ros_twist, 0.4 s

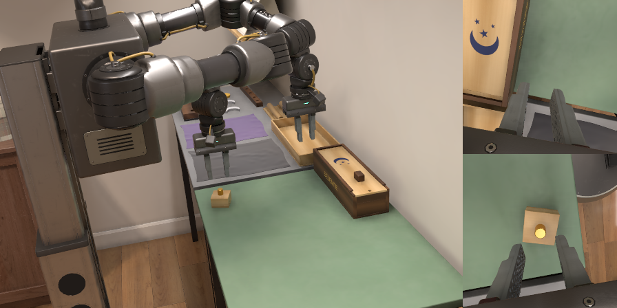R 305 110 96, 0 0 -100, -100 8 0, 36. L 570 110 155, 3 1 -100, -100 8 -2, 25. Base. Camera 41 -1227 749, 20 89 -40, 96 -27 -10

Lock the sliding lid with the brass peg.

right_twist: {linear: {x: -0.001, y: 0.001, z: -0.037}, angular: {x: 0.00, y: 0.00, z: 0.00}}
right_gripper: {position: 0.033}
left_twist: {linear: {x: 0.000, y: 0.000, z: 0.000}, angular: {x: 0.00, y: 0.00, z: 0.00}}
left_gripper: {position: 0.025}
cmd_vel: {linear: {x: 0.000, y: 0.000}, angular: {z: 0.000}}
